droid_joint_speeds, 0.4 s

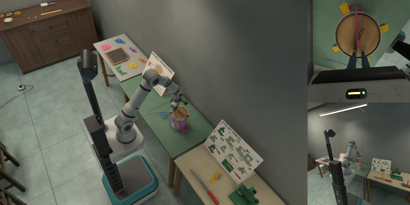R joints -3 34 111 5 36 61, 552 35 207, -2 5 -100, -89 -46 0, 14. Torso joints 611. Base. Camera -224 -936 1718, 33 57 -76, 86 -52 -2

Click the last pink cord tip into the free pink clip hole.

[0.42, 0.31, -0.44, 0.86, 0.92, -0.96, 0.82, 0.000, 0.000, 0.000, 0.000]
